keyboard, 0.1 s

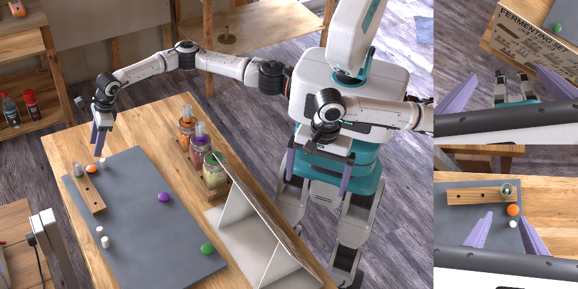R -426 1230 1279, -30 95 -11, -35 0 94, 58. L 247 999 901, 0 100 0, -91 0 41, 128. Base. Camera 1374, -1 69 72, 100 1 0

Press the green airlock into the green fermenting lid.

R> a18 f6 s8 e2
